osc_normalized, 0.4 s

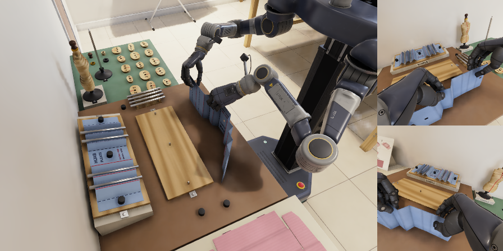R 463 -203 134, 7 48 -88, 99 5 11, 16, tips 15 31 124, 21 62 126, 4 62 125, -13 62 122, -28 65 109. L 436 -67 134, 7 -47 -88, -99 5 -10, 0, tips 14 -41 124, 21 -53 125, 4 -55 125, -13 -48 121, -27 -51 110. Base. Camera 812 565 790, -26 -62 -74, -92 39 -1

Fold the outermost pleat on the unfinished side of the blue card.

[-0.003, -0.002, 0.001, 0.002, 0.000, 0.010, 0.72, 0.000, 0.020, 0.005, 0.000, -0.019, 0.000, 0.000, -0.013, 0.000, 0.000, -0.015, 0.001, 0.002, -0.020, 0.000, 0.001, 0.002, -0.002, 0.000, 0.000, 0.000, 1.00, -0.001, 0.006, 0.006, 0.004, -0.007, 0.005, 0.000, 0.000, 0.000, 0.000, 0.000, 0.000, 0.000, 0.000, 0.000, 0.000, 0.000, 0.000]
